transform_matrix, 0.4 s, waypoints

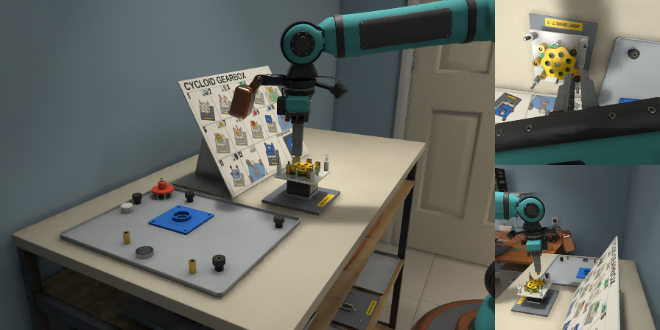R 497 340 132, 0 0 -100, -51 86 0, 11. Base. Camera -6 1088 399, 62 -72 -32, -76 -65 0
matrix: -0.863 -0.506 0.002 0.497 -0.506 0.863 -0.003 0.340 0.000 -0.004 -1.000 0.132; gripper: 0.011
base: 0.000 0.000 0.000

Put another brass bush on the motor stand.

matrix: -0.863 -0.506 0.003 0.497 -0.506 0.863 -0.002 0.340 -0.001 -0.003 -1.000 0.102; gripper: 0.000
